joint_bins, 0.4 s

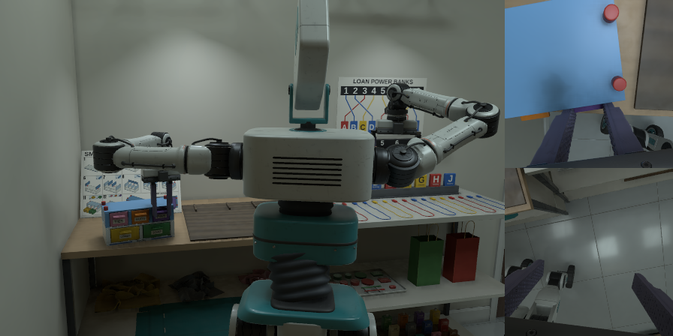R joints 129 57 -106 101 -66 103 -136, 420 -300 1138, 0 0 -100, 0 -100 0, 128. L joints 81 96 -79 108 -89 91 43, 337 506 965, 0 1 -100, 51 -86 0, 39. Torso joints 387. Base. Camera -1116 8 1416, 98 12 -19, 12 -99 1

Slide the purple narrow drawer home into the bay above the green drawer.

128 128 128 128 128 128 128 255 128 128 128 128 128 128 128 106 128 128 128 128
